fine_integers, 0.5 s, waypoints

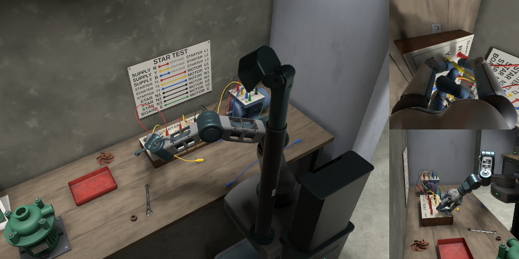R 633 276 859, 70 -23 -68, 44 -61 66, 0, tips 0 -16 158, 25 0 161, 0 -24 98, 2 0 149. Base. Camera -531 624 2006, 67 -33 -67, -49 -87 -7
63250,27570,85901,22860,9532,8249,0,0,-1594,15830,2465,0,16140,0,-2372,9812,164,0,14922,0,0,0

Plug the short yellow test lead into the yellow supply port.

63270,27487,86196,22840,9403,8107,0,0,-1413,15794,561,0,15341,0,-2389,9792,834,0,14458,0,3,-6
